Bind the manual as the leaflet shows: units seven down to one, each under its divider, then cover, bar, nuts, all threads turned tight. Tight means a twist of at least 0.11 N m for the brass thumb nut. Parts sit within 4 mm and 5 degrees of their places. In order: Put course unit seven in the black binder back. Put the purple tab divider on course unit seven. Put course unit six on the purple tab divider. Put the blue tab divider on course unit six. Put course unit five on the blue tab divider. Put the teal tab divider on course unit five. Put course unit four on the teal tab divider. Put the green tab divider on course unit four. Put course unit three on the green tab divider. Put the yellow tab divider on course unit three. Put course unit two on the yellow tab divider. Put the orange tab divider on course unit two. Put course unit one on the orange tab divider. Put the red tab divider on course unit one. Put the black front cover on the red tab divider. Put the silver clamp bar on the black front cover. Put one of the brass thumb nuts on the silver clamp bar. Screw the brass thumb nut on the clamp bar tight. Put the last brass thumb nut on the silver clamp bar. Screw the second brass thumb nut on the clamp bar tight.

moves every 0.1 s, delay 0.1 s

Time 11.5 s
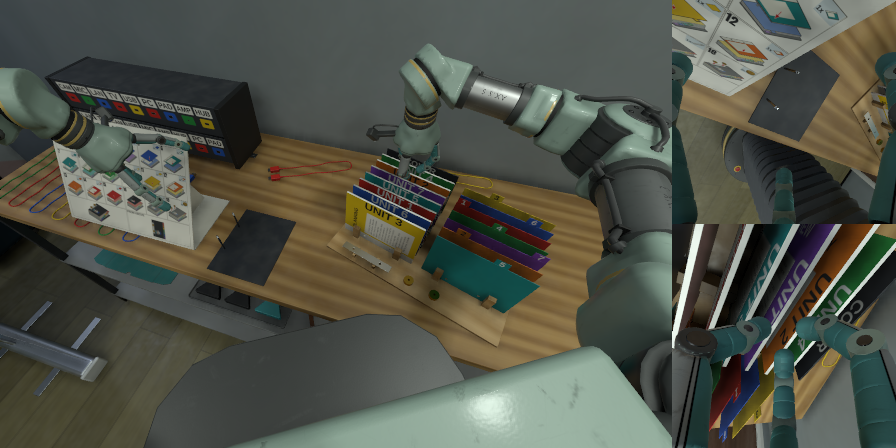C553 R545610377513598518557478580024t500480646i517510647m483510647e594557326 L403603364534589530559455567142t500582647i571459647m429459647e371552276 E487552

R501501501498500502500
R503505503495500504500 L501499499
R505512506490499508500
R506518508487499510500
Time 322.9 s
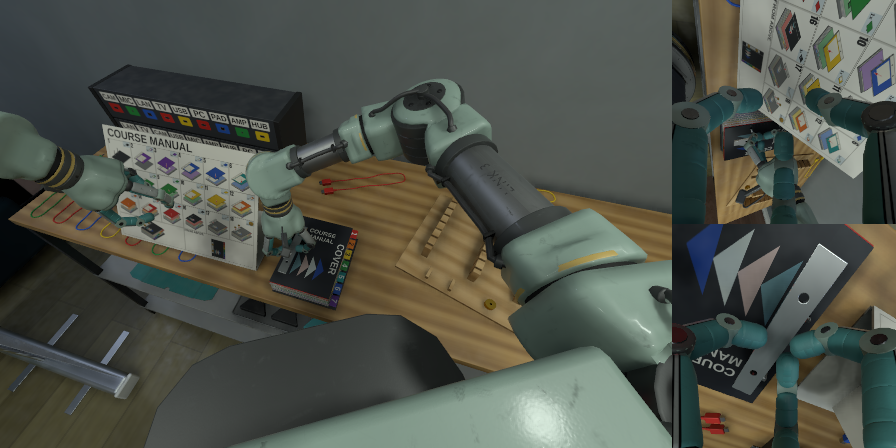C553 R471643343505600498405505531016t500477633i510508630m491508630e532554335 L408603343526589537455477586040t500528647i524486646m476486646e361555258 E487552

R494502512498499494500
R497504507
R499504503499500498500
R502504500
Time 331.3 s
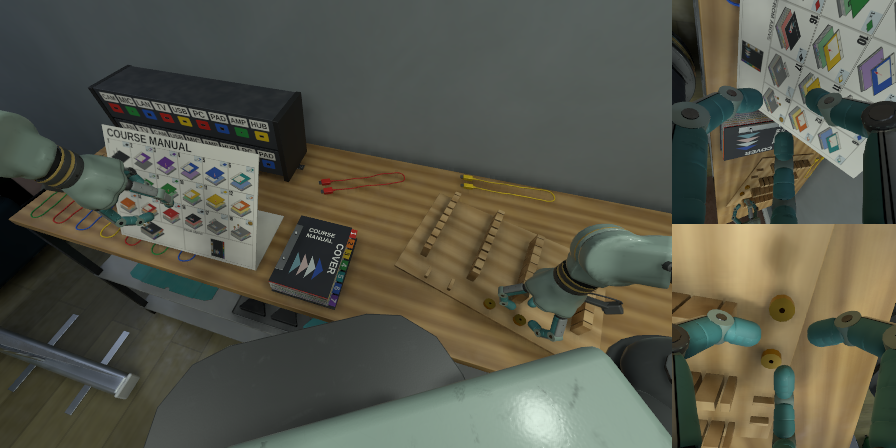C553 R602647303499600499421498439040t500472633i524514632m476514632e641548259 L408602344526589537455477586040t500528647i524486646m476486646e361555259 E487552

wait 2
R500499499
hold
R500501499
R500504499
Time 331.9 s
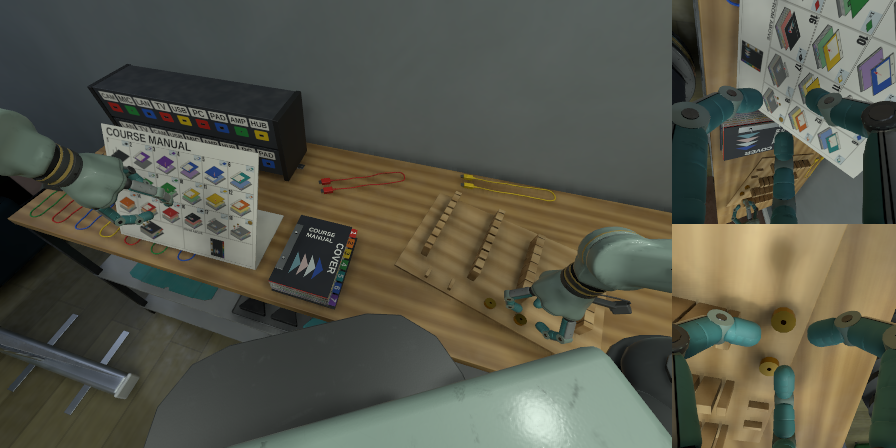C553 R604647302500600500423500436040t500472633i524514632m476514632e641547258 L408602344526589537455477586040t500528647i524486646m476486646e361555259 E487552

R499509500
R499516500
R499521500
R499524500500501499500
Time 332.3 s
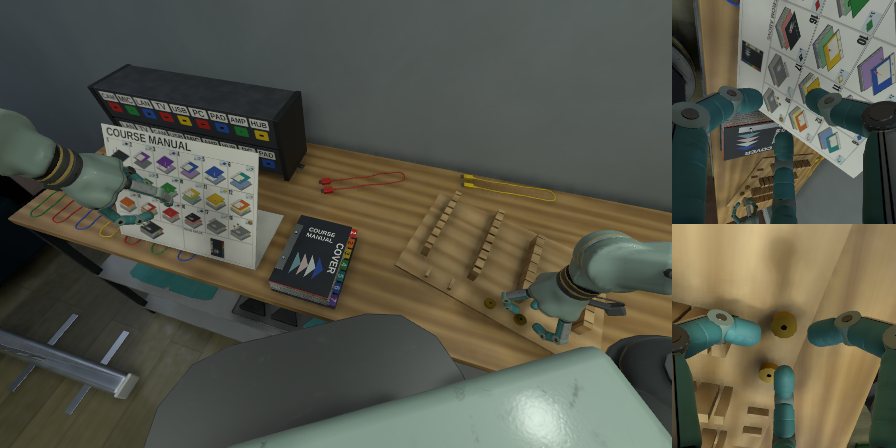C553 R604650302500600500423500436040t500472633i524514632m476514632e641548259 L408602344526589537455477586040t500528647i524486646m476486646e361555259 E487552

R500522499
R500517499
R500511499500500500500
hold
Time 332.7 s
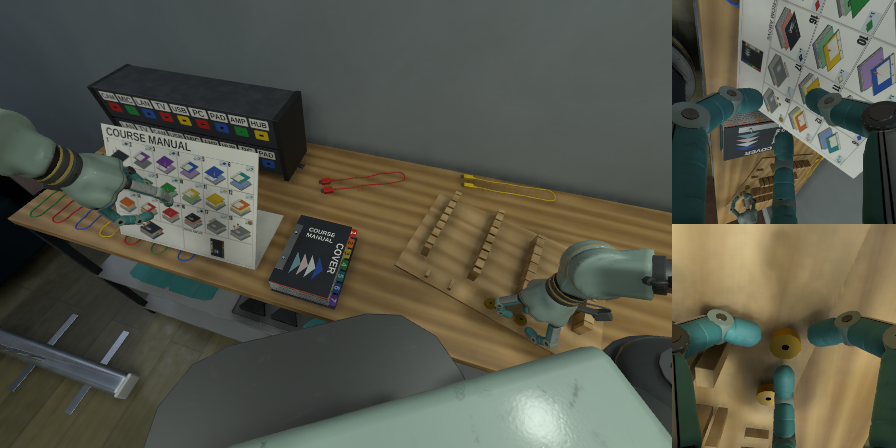C553 R604657302501600500423500436040t500472633i524514632m476514632e640551264 L408602344526589537455477586040t500528647i524486646m476486646e361555259 E487552

hold
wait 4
R498498500
hold
hold
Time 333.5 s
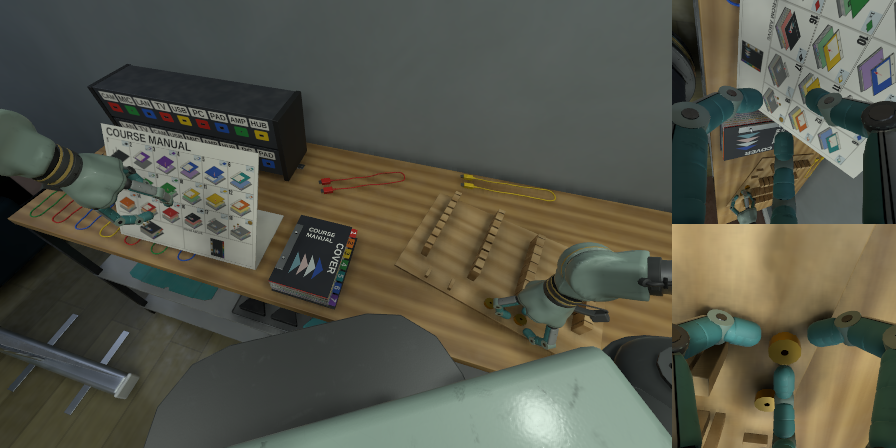C553 R604658302500600500423500436040t500472633i524514632m476514632e640551265 L408602344526589537455477586040t500528647i524486646m476486646e361555259 E487552

hold
hold
R500500499
R500501499
R500502498
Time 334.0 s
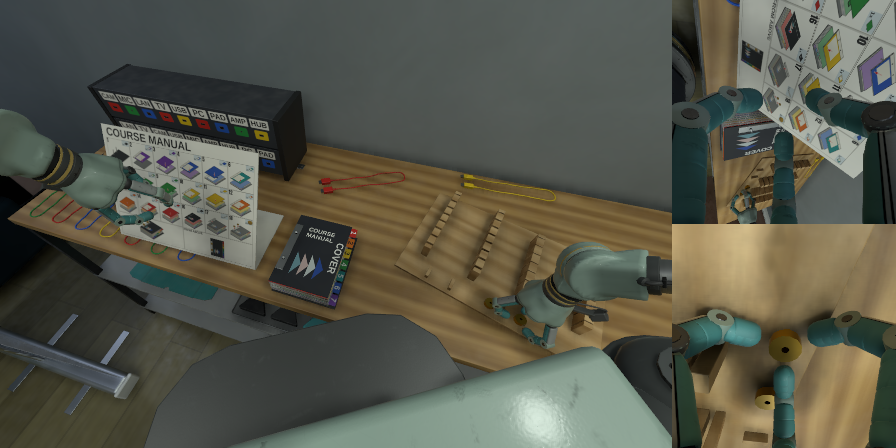C553 R603658303500600500423500436040t500472633i524514632m476514632e640552266 L408602344526589537455477586040t500528647i524486646m476486646e361555259 E487552

R500502498
R500502498
R500499499
hold
Rm500500501
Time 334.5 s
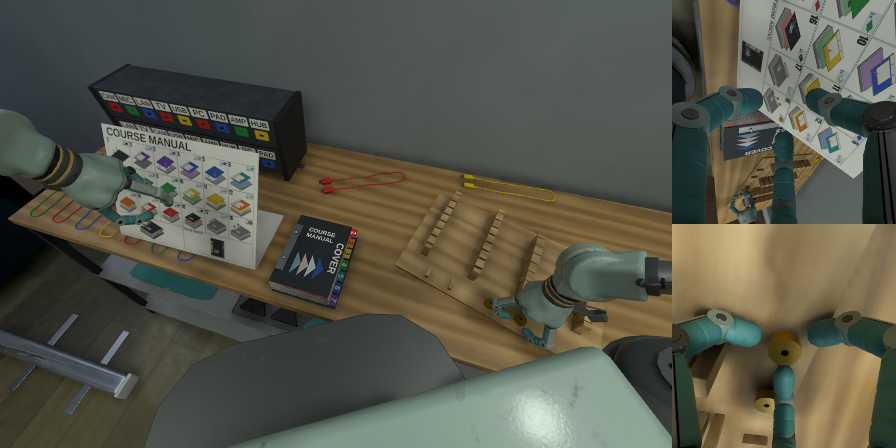C553 R603659303500600500423500436040t500472632i524514632m476514632e640552266 L408602344526589537455477586040t500528647i524486646m476486646e361555259 E487552

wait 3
R500498498t500504500i498498500m503498500
R501498498t500505500i496498500m504497500
Ri496498500
Rt500503500i496498500m504498500
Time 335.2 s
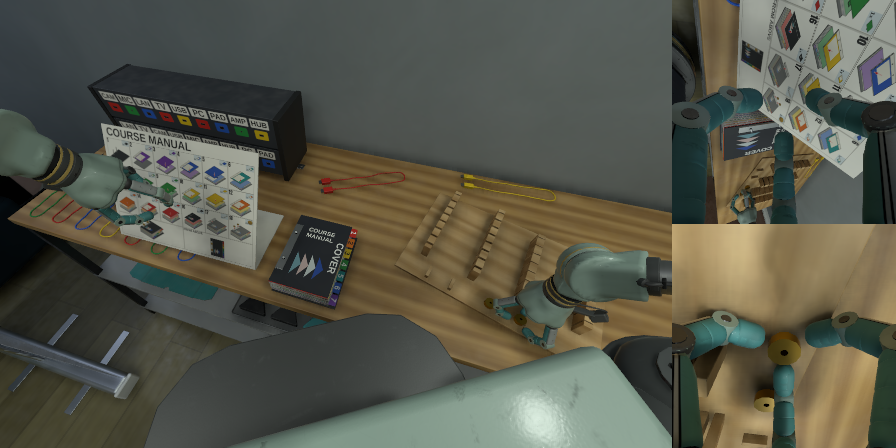C553 R604659302500600500423500436033t500476633i522513632m478512633e640552266 L408602344526589537455477586040t500528647i524486646m476486646e361555259 E487552

Rt500503500i496498500m504498500
Ri496497500m504498500
Rt500503500i496497500m504498500
Rt500503500i496497500m504498500
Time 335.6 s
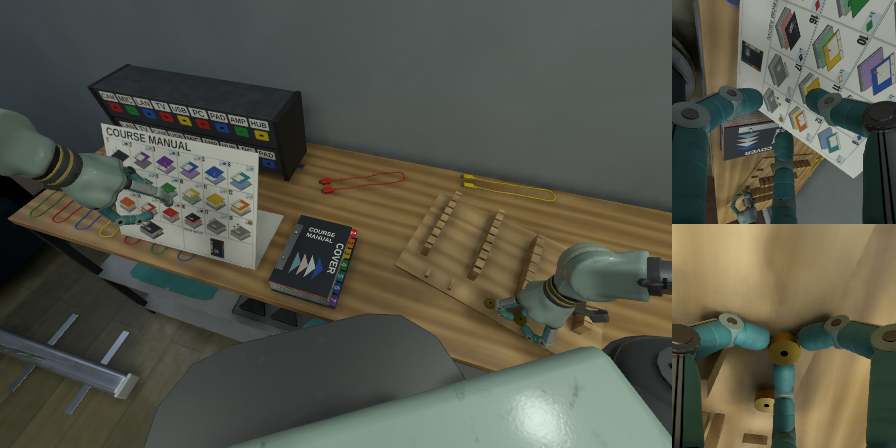C553 R604658302500600500423500436025t500479633i518510632m483510633e640551266 L408602344526589537455477586040t500528647i524486646m476486646e361555259 E487552

Rt500504500i496498500m504498500
Rt500499500i499500500m501500500
Rt500502498i496498497m504498497
Rt500505496i492495494m508495494
Rt500508495i489494492m511494492
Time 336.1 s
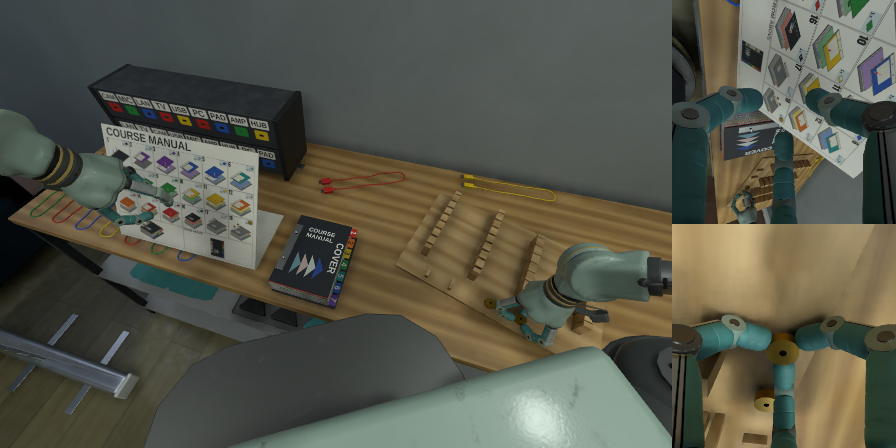C553 R604658302500600500423500436021t500480633i516509633m484509633e640551266 L408602344526589537455477586040t500528647i524486646m476486646e361555259 E487552

hold
R499496499i491495494m509495494
R499492499t500504498i494497497m505496497
R499484499501499500500
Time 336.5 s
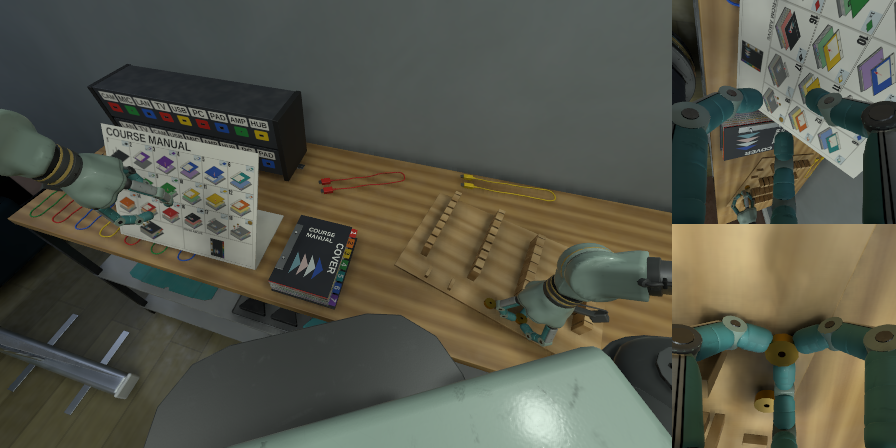C553 R604658302500600500423500436018t500481632i515508631m486508631e640551265 L408602344526589537455477586040t500528647i524486646m476486646e361555259 E487552

R499475501
R496466506500496500500
R492459515500493500500
R485456527500487499500
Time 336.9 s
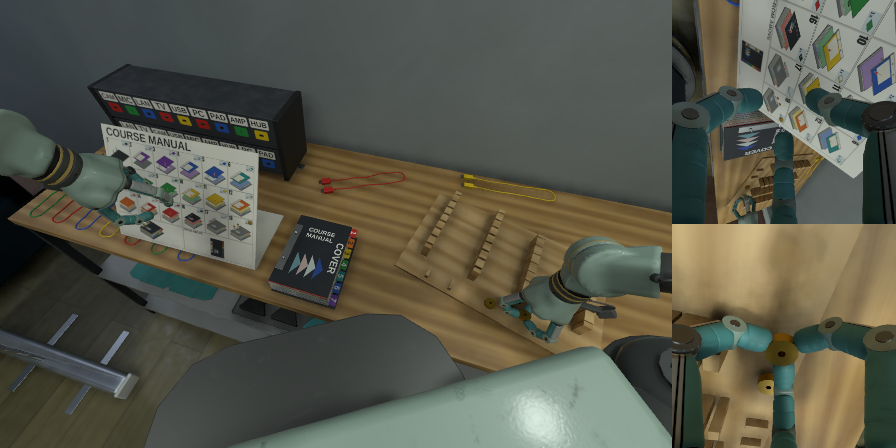C553 R603652303500600500424500435019t500481632i515508632m485508632e640549262 L408602344526589537455477586040t500528647i524486646m476486646e361555259 E487552

R478455540500482499500
R470458549499477498500t500505497i494496496m507496496
R463463555499474498500t500506496i493495495m508495495
R457469557499472498500t500507496i492495495m509495494
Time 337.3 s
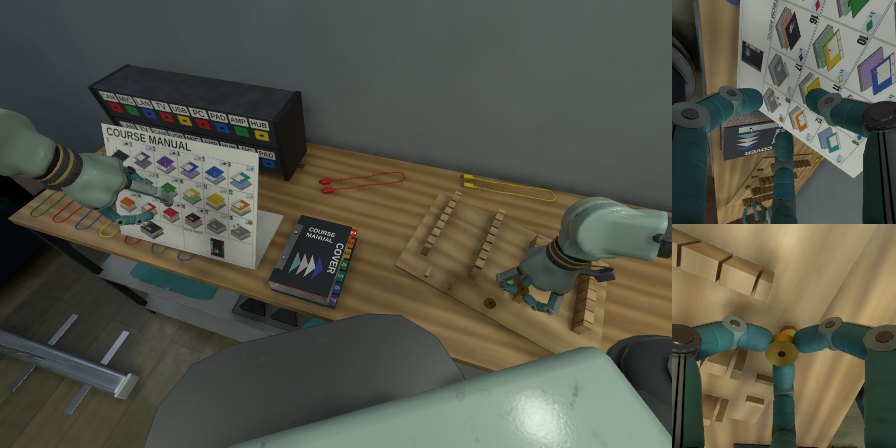C552 R598639314501600500436501423019t500481632i515508632m485508632e640550266 L408602344526589537455477586040t500528647i524486646m476486646e361555259 E487552

R451474557500472499500i491495494m509494494
R446478555500472499500e467516569
R442482552500472499500t500506497i493496496m507495496e462512569
R439484548501472499500t500504498i495496497m505496497e456508568
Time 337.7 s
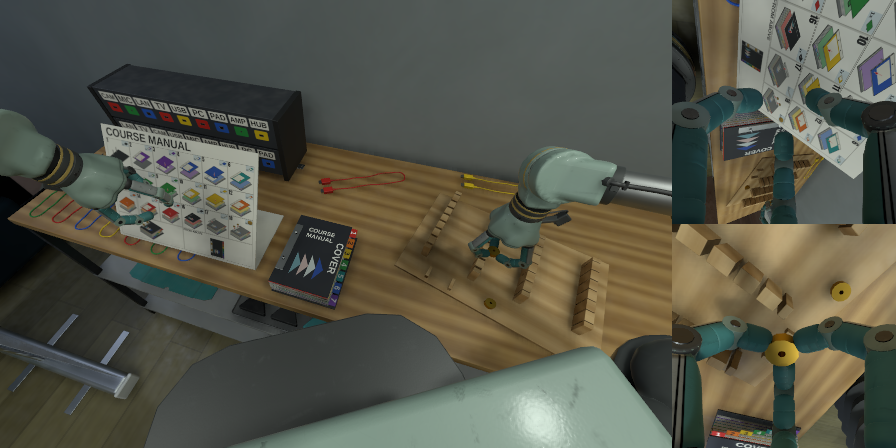C553 R584630332503600500462501408018t500481632i515508631m486508632e633556285 L408602344526589537455477586040t500528647i524486646m476486646e361555259 E487552

R436486544501473499500
R433487540501473500500
R430489537500474500500t500505497m506496496
R427491532500474500500
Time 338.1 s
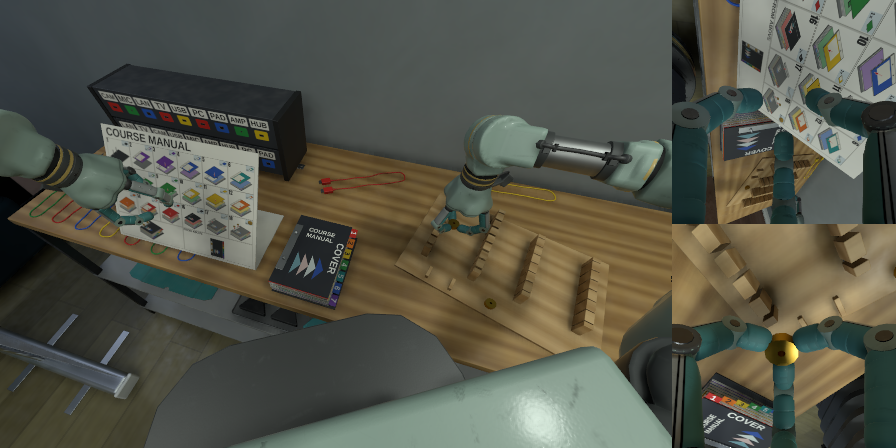C553 R564626347504600501492501400019t500481632i515508632m486508632e619558306 L408602343526589537455477586040t500528647i524486646m476486646e361555258 E487552

R425492528500474500500
R424493523500474501500
R423495519500475501500
R422497514500475501500
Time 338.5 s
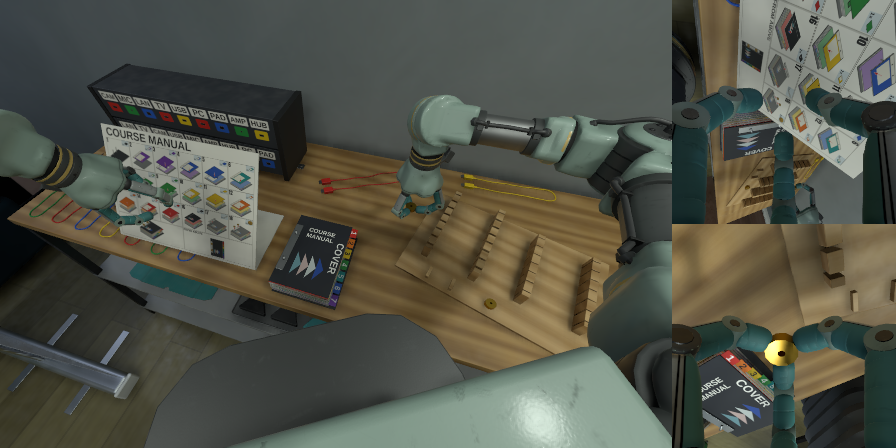C553 R541624357503600501520501402019t500481632i515508632m486508632e600560322 L408602343526589537455477586040t500528647i524486646m476486646e361554258 E487552

R421499509500475501500
R421501504500475501500
R422503500500475501500
R423508495500475501500
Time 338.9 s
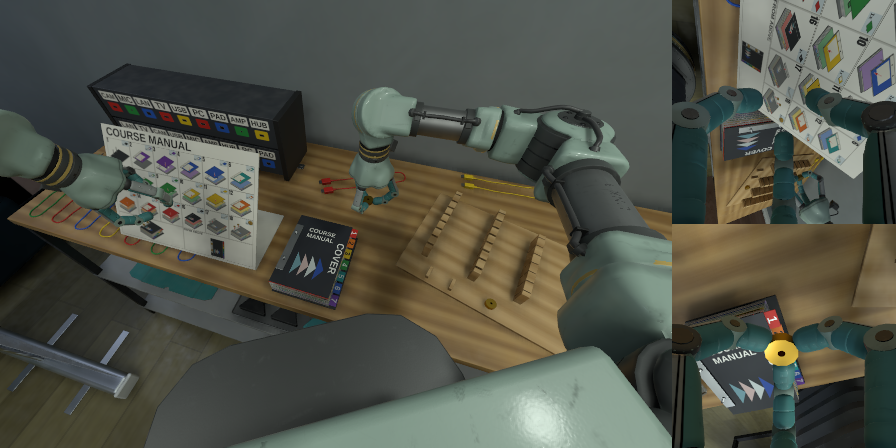C553 R516624362502600501546500411019t500481632i515508632m486508632e579562332 L408602343526589537455477586040t500528647i524486646m476486646e361554258 E487552

R424513491500475502500
R427519487499476502500
R433524485499478502500i494497497m506495496
R444525486499482501500m505495496
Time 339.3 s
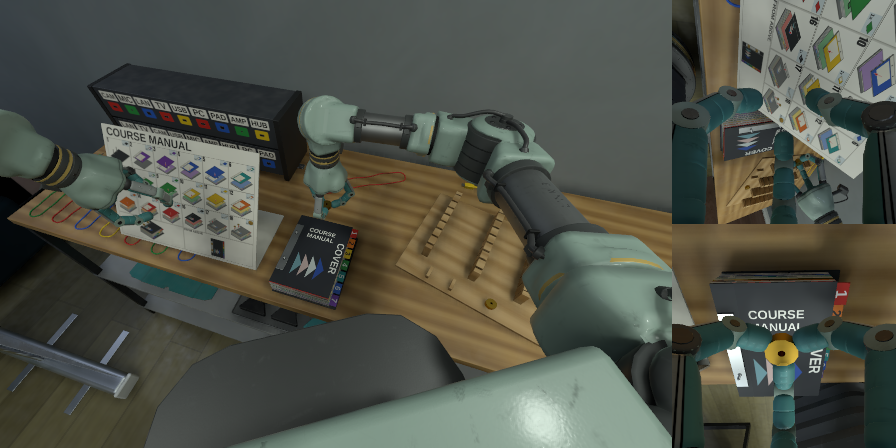C553 R491627360501600501569500428019t500481632i515508632m486508632e557566335 L408602343526589537455477586040t500528647i524486646m476486646e361554258 E487552

R457525488500486501500t500506496i493496496m506495495
R472520491500491501500i492495495m508494494
R486515495i493496496m507495496
R496509497t500505497i494497496m505496496
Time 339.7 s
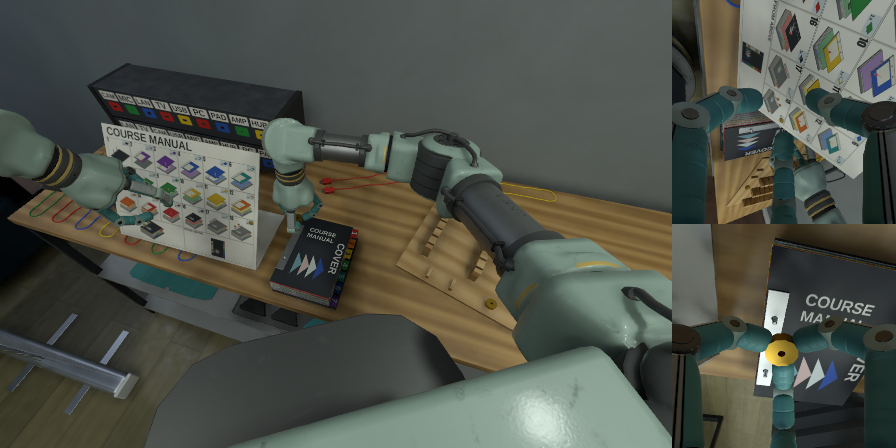C553 R475636356500600500581500441018t500481632i515508632m486508632e542573334 L408602343526589537455477586040t500528647i524486646m476486646e362554258 E487552

Ri495497497
hold
hold
hold
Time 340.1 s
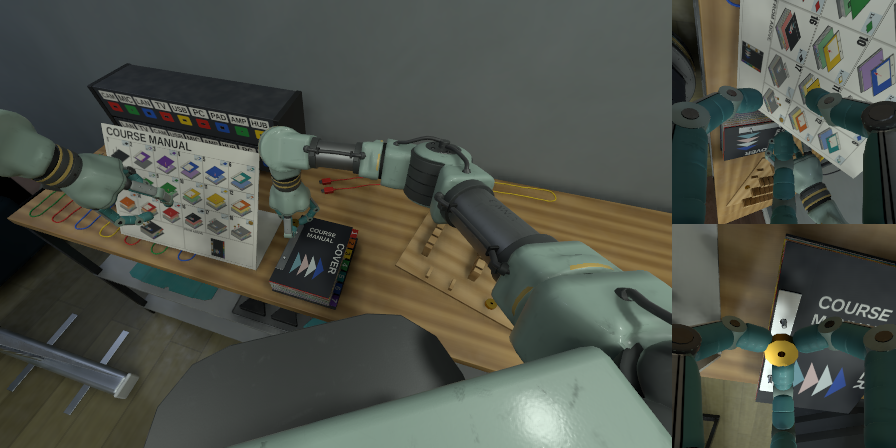C553 R474638356500600500581500442019t500481632i515508632m485508632e541575333 L408602343526589537455477586040t500528647i524486646m476486646e361554258 E487552

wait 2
R502498499
R503498499
R503498499500499500500
R502498499
hold
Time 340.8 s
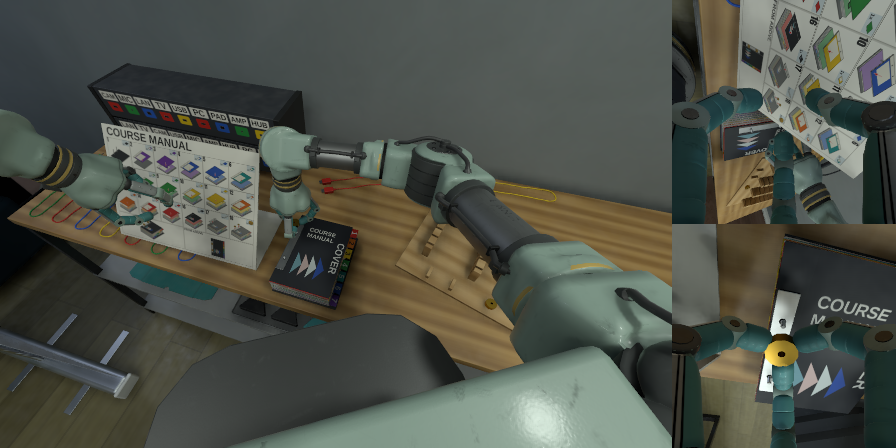C553 R474638356500600500582500442019t500481632i515508632m485508632e541575333 L408602343526589537455477586040t500528647i524486646m476486646e361554258 E487552

hold
R501500499
R501502499
R501505499
R501507500
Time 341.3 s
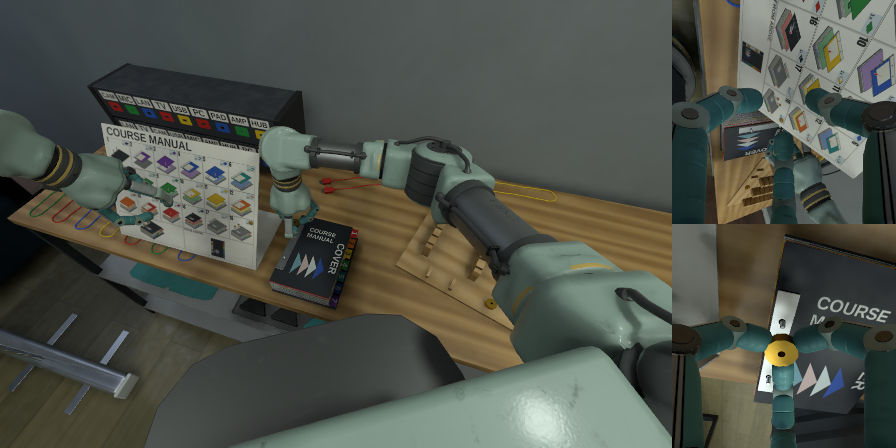C553 R474639356500600500582500443019t500481632i515508632m485508632e541575333 L408602343526589537455477586040t500528647i524486646m476486646e362554258 E487552

R502509500i495496496
R502510500
R502508499
R501506500
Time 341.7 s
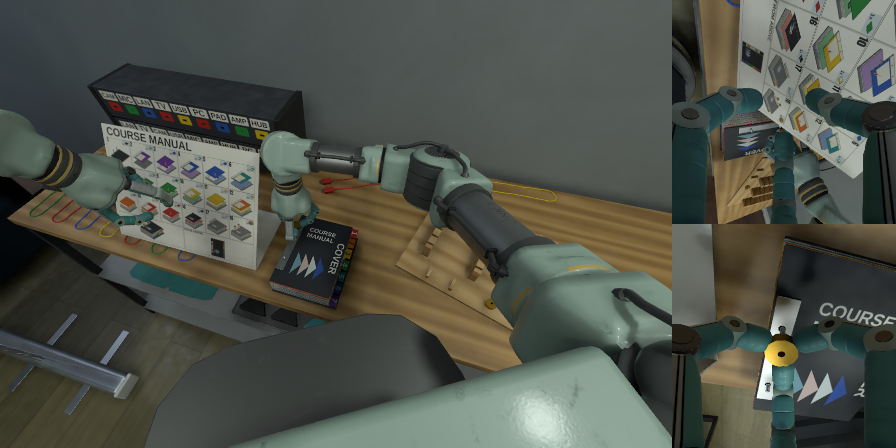C553 R474642356500600500582500443019t500481632i515508632m485508632e541577332 L408602343526589537455477586040t500528647i524486646m476486646e361554258 E487552

hold
hold
hold
hold
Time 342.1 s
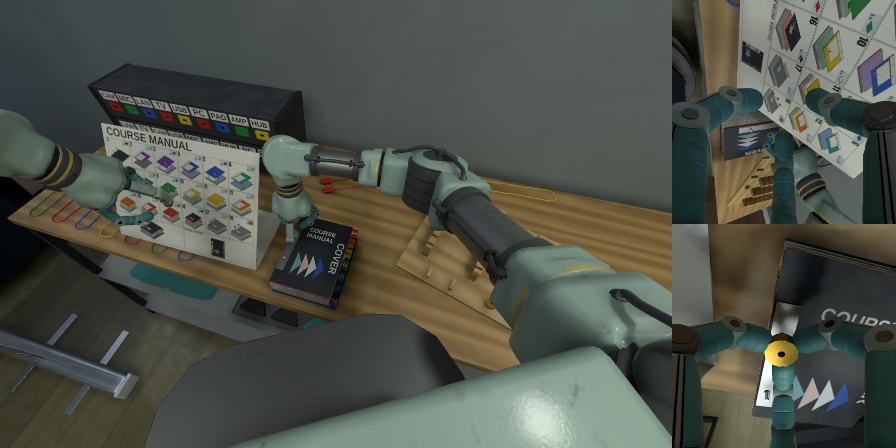C553 R474644356500600500582500443019t500481632i515508631m485508632e540579332 L408602343526589537455477586040t500528647i524486646m476486646e361554258 E487552

R502499498
R502500498
R502501499
R501502499
R501503499
R501503499
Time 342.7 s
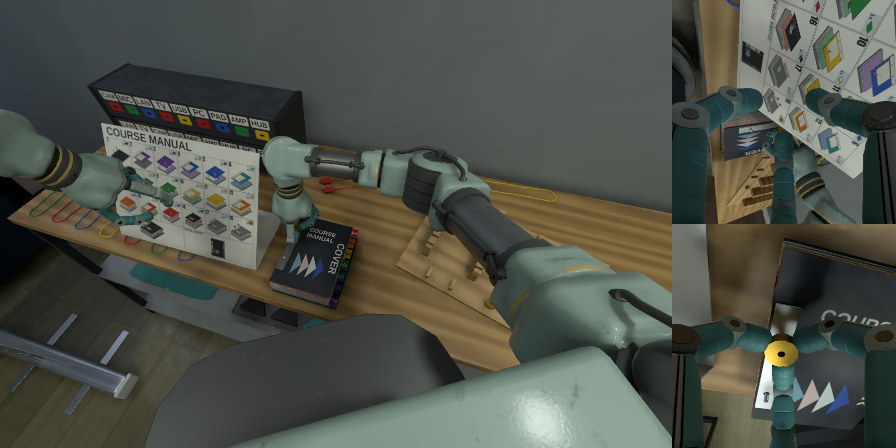C553 R474644356500600500582500443019t500481632i515508631m485508632e541579332 L408602343526589537455477586040t500528647i524486646m476486646e361554258 E487552

R501502499
R501502499
R501502499
R502502499
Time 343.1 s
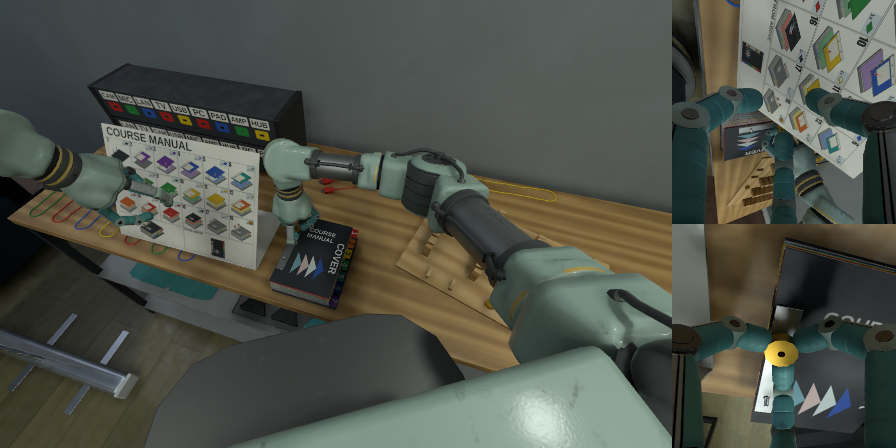C553 R474646356500600500582500443019t500481632i515508631m485508632e540580331 L408602343526589537455477586040t500528647i524486646m476486646e361554258 E487552

R502502499
R501502499i495496497m505496497
R501502500
hold
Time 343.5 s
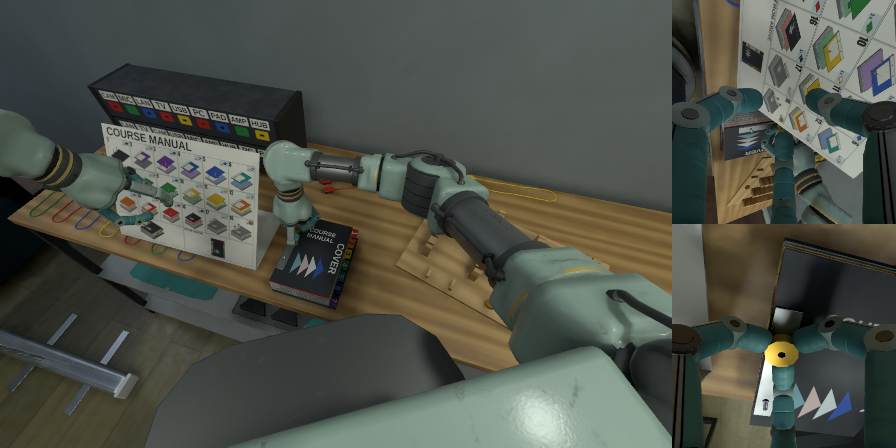C553 R474647356500600500582500443019t500481631i515508631m485508632e540581331 L408602343526589537455477586040t500528647i524486646m476486646e361554258 E487552

R501498499i493495496m507495496
hold
hold
hold
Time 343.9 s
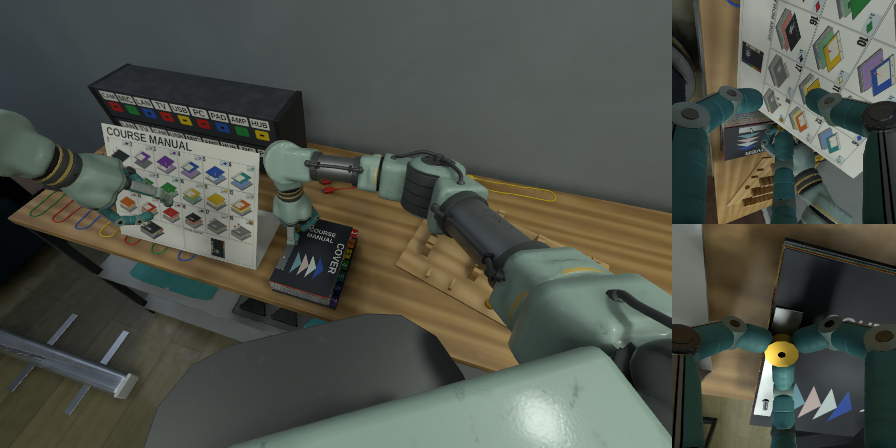C553 R474647356500600500582500443019t500481631i515508631m485508632e540581331 L408602343526589537455477586040t500528647i524486646m476486646e361554258 E487552

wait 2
R501498500
R500497500501504500500i494495496m506495496
R500497500501524500500i495496497
R500497500501546500500
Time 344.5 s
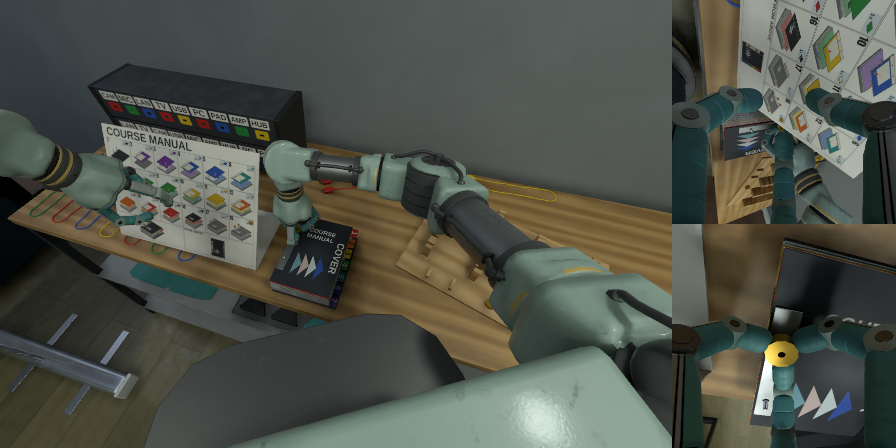C553 R474646356500600500582500442019t500481631i515508631m485508632e540580331 L408602343526589537455477586040t500528647i524486646m476486646e361554258 E487552

R500497500500564500500i494495496
R500497500500573500500
R500498501500576500500t500504498i495496496m505495496
R501497501500577500500
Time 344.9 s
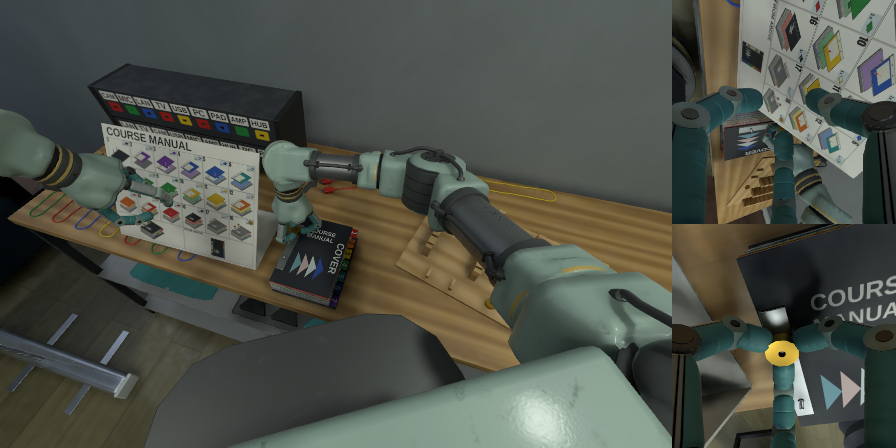C553 R474646356500600500538500407019t500481632i515508632m485508632e540578332 L408602343526589537455477586040t500528647i524486646m476486646e361554258 E487552

R501497501500577500500i495496497m504495497
R501497501500578500500
R502498501500578500500
R502498501500578500500
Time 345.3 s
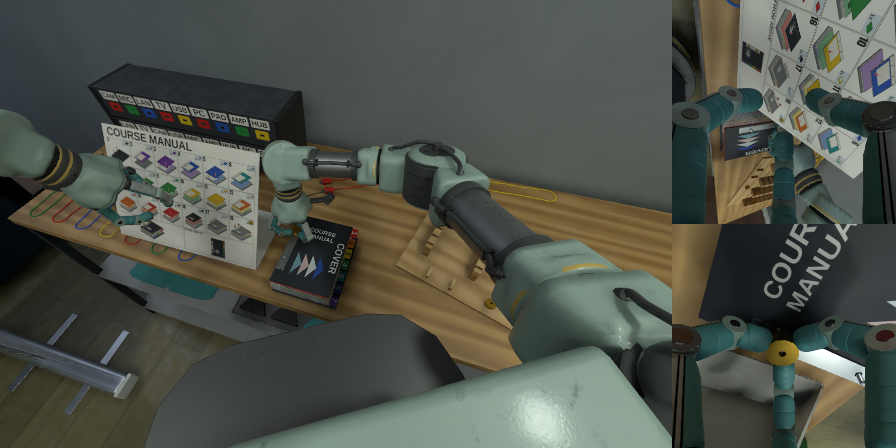C553 R474646356500600500457500410019t500481632i516508632m485508632e540576333 L408602343526589537455477586040t500528647i524486646m476486646e362554258 E487552

R502498501500577500500
R502498500500577500500
R502497500500577500500
R503498500500578500500t500503498i495497497
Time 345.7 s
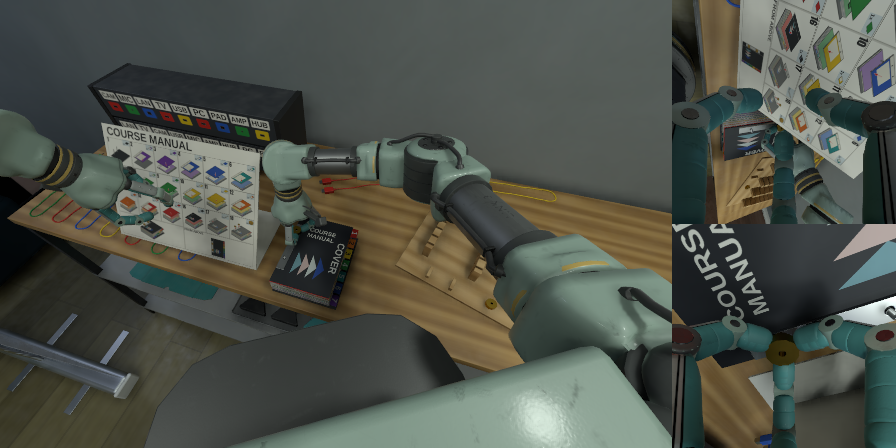C553 R474646356500600500404500472019t500481632i516508632m485508632e539572334 L408602343526589537455477586040t500528647i524486646m476486646e362554258 E487552

R503498500500578500500e495486503
R503497499500577500500
R503498499500577500500
R502498499500577500500
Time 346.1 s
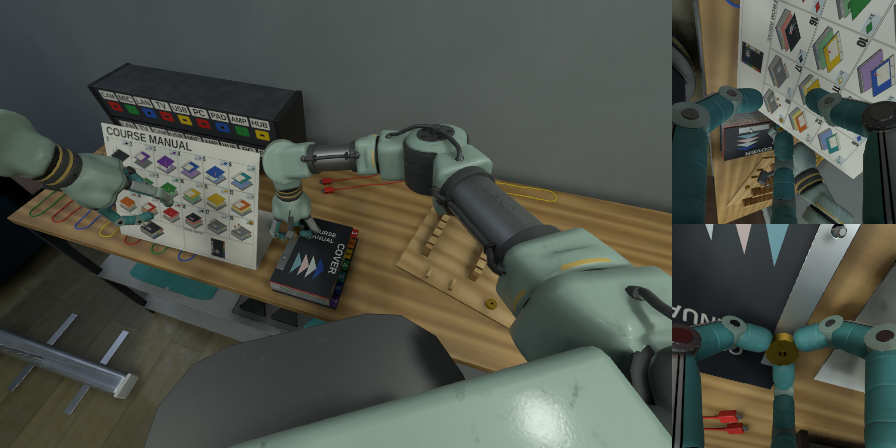C553 R474646356500600500415500553019t500481632i516508632m485508632e539568334 L409602343526589537455477586040t500528647i524486646m476486646e362554258 E487552

R502498499500577500500
R502497498500574500500
R502497498500554500500
R502497498500531500500
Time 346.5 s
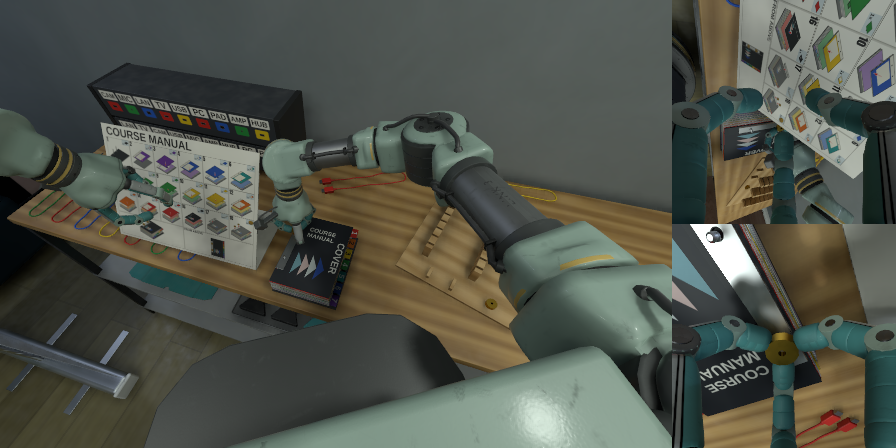C553 R474646357500600500482500598019t500481632i516508632m485508632e538564335 L408602343526589537455477586040t500528647i524486646m476486646e362554258 E487552

hold
hold
R501498498
hold
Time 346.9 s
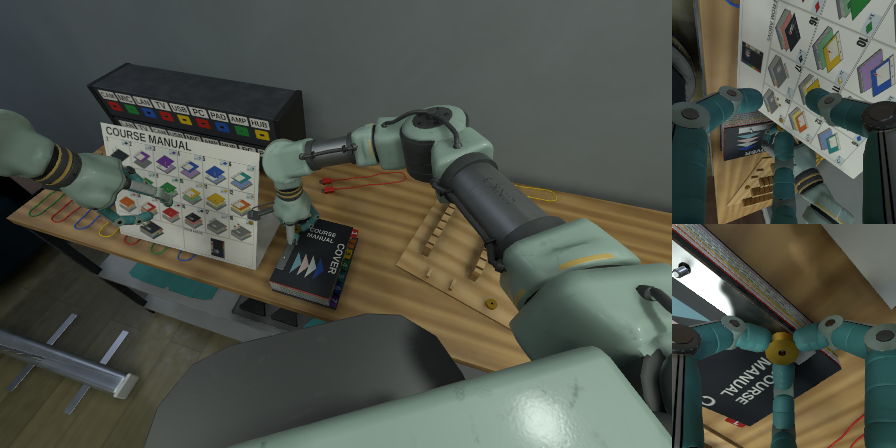C553 R474646356500600500509500600019t500481632i516508632m485508632e537562335 L408602343526589537455477586040t500528647i524486646m476486646e362554258 E487552

Rt500502499i497498498m502498498
R501497497t500500501i499500500m501500500
R501497497500488501500t500498500i501501500m499501500
R501497497500468501500t500497500i502501500m497501500
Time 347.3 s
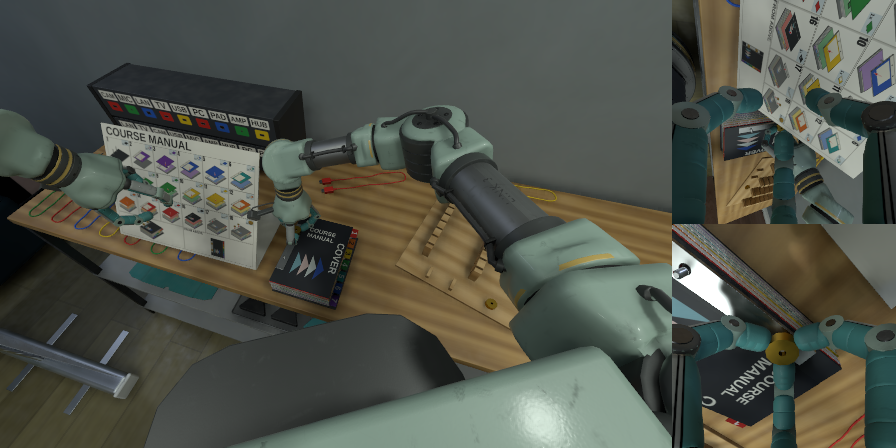C553 R474646356500600500509500600021t500480633i516508633m485509633e537562335 L408602343526589537455477586040t500528647i524486646m476486646e362554258 E487552

R501498498500448501500t500496499i503501499m496501499
R501499498500435500500
R501499499500430500500t500499500i503501500m498501500
R501499499500429500500i502502500m498501500
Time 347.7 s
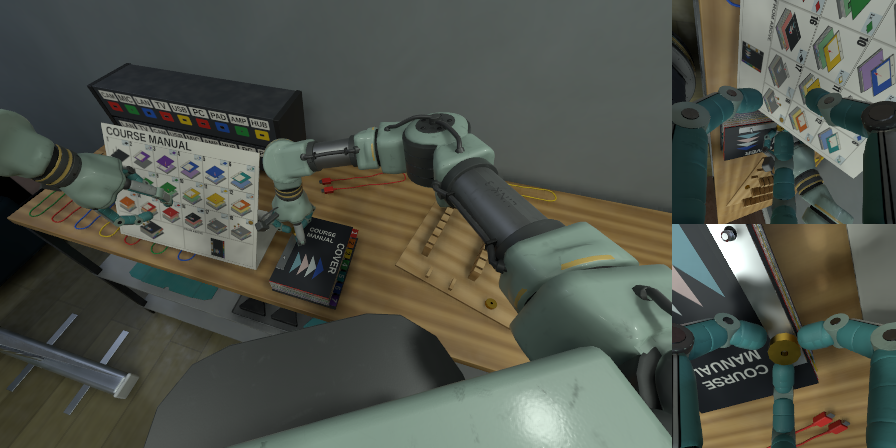C553 R474646356499600500456500590028t500476632i519510632m481510632e538565335 L408602343526589537455477586040t500528647i524486646m476486646e361554258 E487552

R501499500500429500500
R501499499500428500500i500501500
R502499499500428500500
R502498499501428500500m500501501e500510497
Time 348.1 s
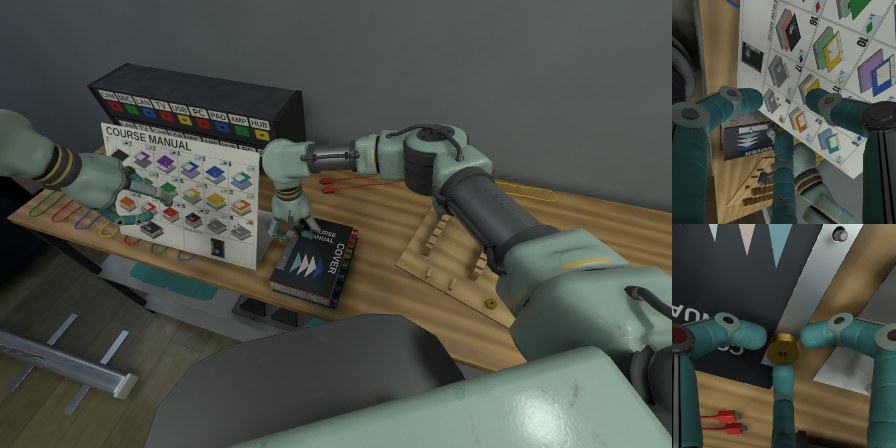C553 R474646356500600499406500533030t500477632i520511632m480511632e539569334 L408602343526589537455477586040t500528647i524486646m476486646e362554258 E487552

R502498499500428501500
R501498499500429501500
R501499499500429500500
R501499499500429500500
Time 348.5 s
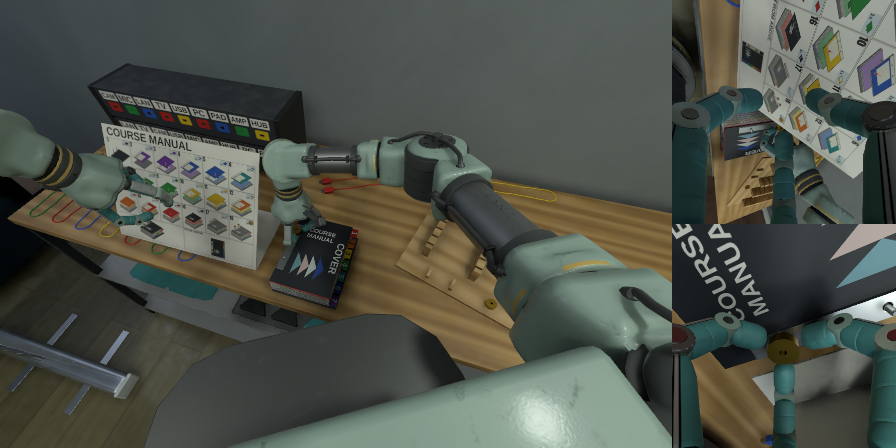C553 R474646356500600499410500457030t500477632i520511632m480512633e539572334 L408602343526589537455477586040t500528647i524486646m476486646e361554258 E487552

R501499499501428500500
R501499499500428500500
R501499499500428500500
R501498499500428500500
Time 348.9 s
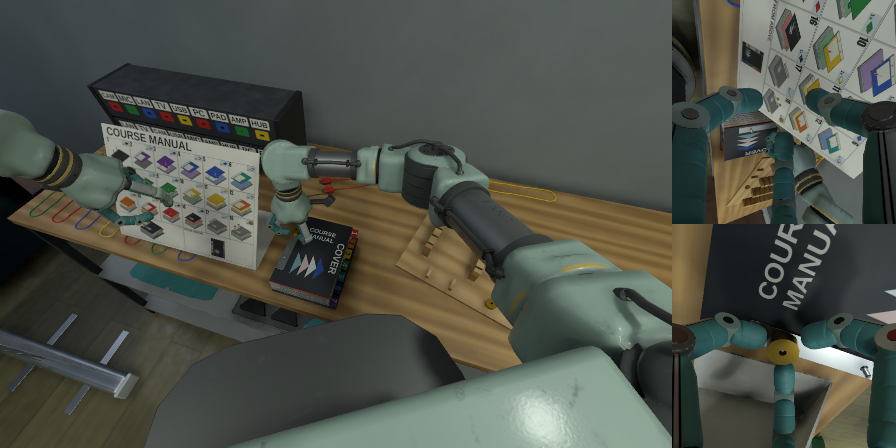C553 R474646356501600500467500406030t500477632i520511632m480512633e539576333 L408602343526589537455477586040t500528647i524486646m476486646e362554258 E487552

R501498499500428501500
R501498498500428501500
R502499499500429501500
R502499499500429500500
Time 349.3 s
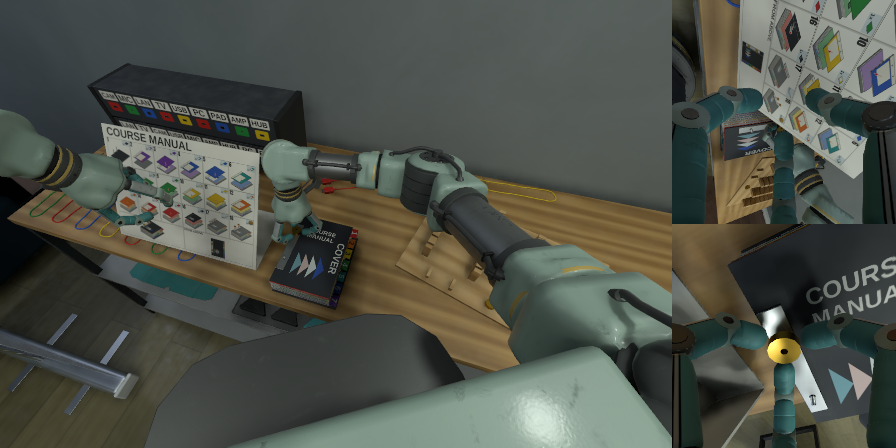C553 R474646356500600500543500410030t500477632i520511632m480512633e540579332 L408602343526589537455477586040t500528647i524486646m476486646e362554258 E487552

R502499499500429500500
R501498499501428500500
R501498499500440500500
R501499499500460500500
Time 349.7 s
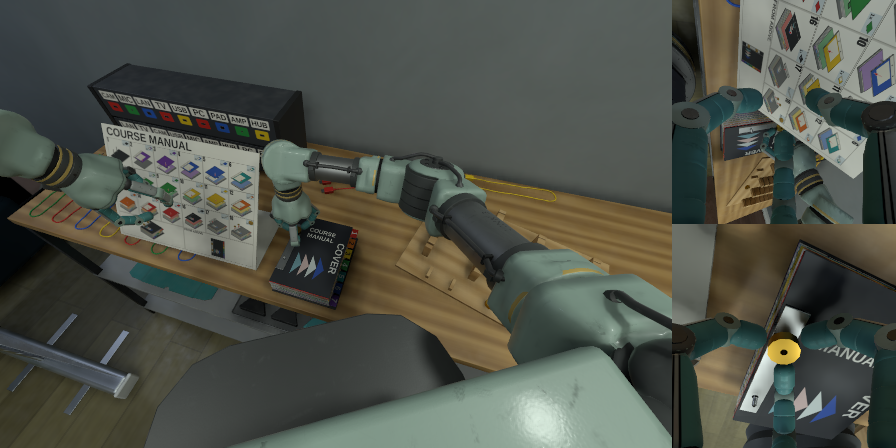C553 R474646356500600500594500466030t500477632i520511632m480512633e540582331 L408602343526589537455477586040t500528647i524486646m476486646e361554258 E487552

hold
hold
hold
hold
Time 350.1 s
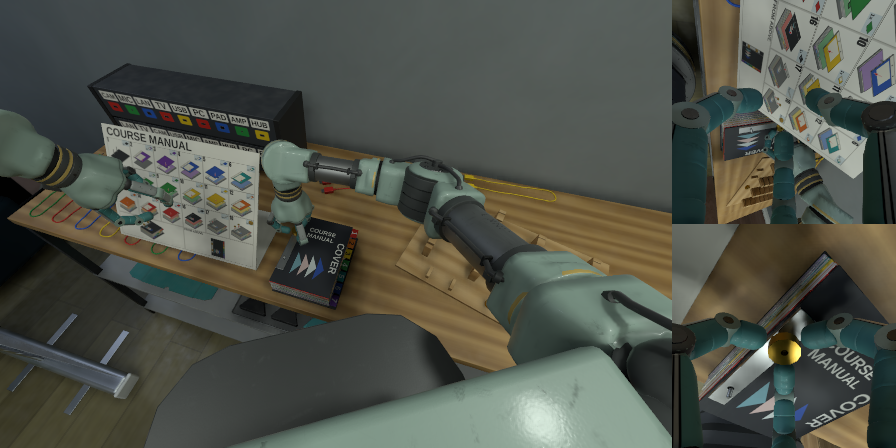C553 R474646356500600500600500491030t500477632i520511632m480512633e539583330 L408602343526589537455477586040t500528647i524486646m476486646e361554258 E487552

Rt500504501i497499501m504497500
Rt500505501i496498501
Ri496498500m504497499
R501498499500500501500t500502499i496498498m504498498
Rt500506496i491495494m510495494
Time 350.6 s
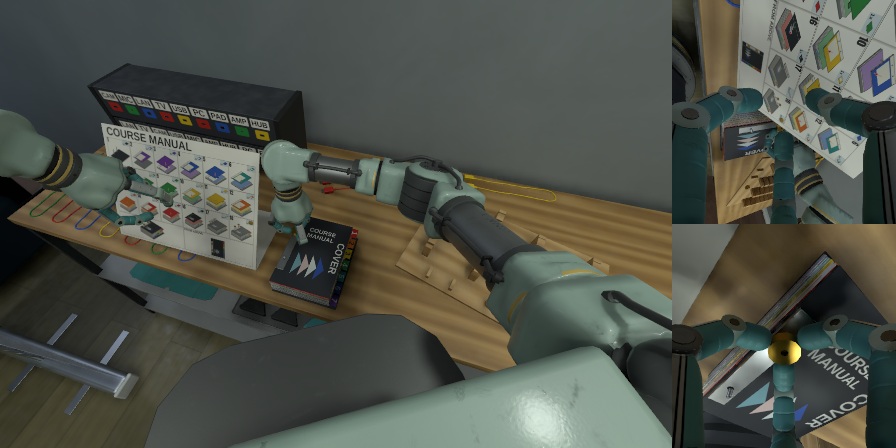C553 R474646356500600500600500491024t500480633i518510633m483510633e539583330 L408602343526589537455477586040t500528647i524486646m476486646e361554258 E487552

R501498499500504501500t500508494i489493492m512493492
R501498499500522501500t500506495i490494493m510494493
R501498499500543500500t500505497i492495495m507495495
R501497500501560500500t500504498i493496496m506496496
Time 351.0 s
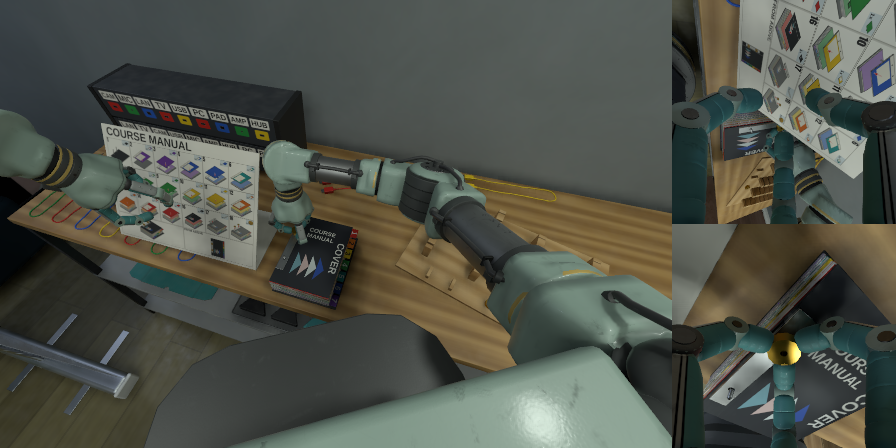C553 R474646356500600500599500486018t500483631i516509631m486509632e540583330 L408602343526589537455477586040t500528647i524486646m476486646e361554258 E487552

R501497500501568500500t500503498i494497496m505496496
R501497500500571500500e497488504
R501498499500572500500i494497496
R501498500500572500500
